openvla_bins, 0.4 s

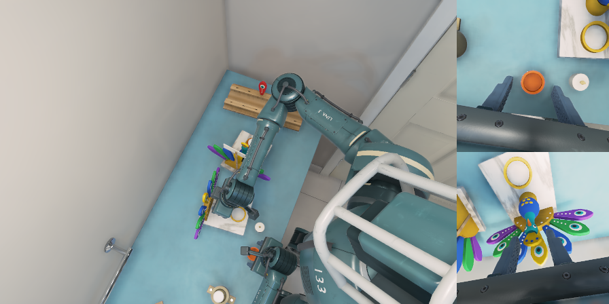R -31 158 1033, -29 24 93, -37 87 -34, 43. L 90 338 1059, -27 22 94, 46 -83 32, 64. Base. Camera 1163, -4 -37 -93

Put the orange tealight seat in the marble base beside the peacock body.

139 100 104 128 128 128 100 126 133 146 128 128 128 149 128 128 128
